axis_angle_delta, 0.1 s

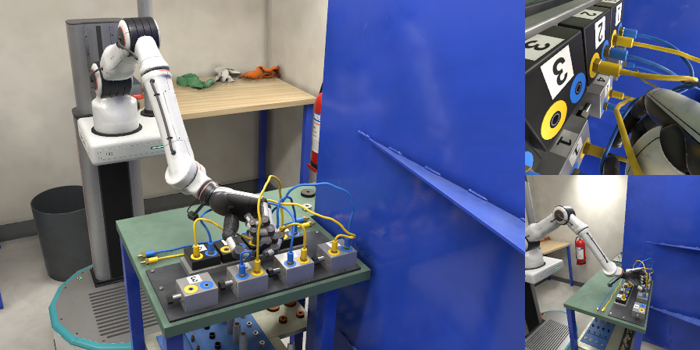R 883 158 98, 88 -13 -46, 15 99 1, 4, tips 24 50 152, 25 88 156, 9 62 102, -14 57 91, -30 55 82. Base. Camera 1834 -303 787, -82 40 -41, 43 90 2

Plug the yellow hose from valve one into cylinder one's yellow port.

position: -1.5 0.1 0.2; rotation: -0.61 -0.04 -0.79 0.2; gripper: 2.1; thumb: 0.1 -1.3 0.3; index: -0.1 0.9 0.0; middle: 0.0 0.0 0.2; ring: 0.0 0.0 0.2; little: 0.0 0.1 0.3
base: 0.0 0.0 0.0
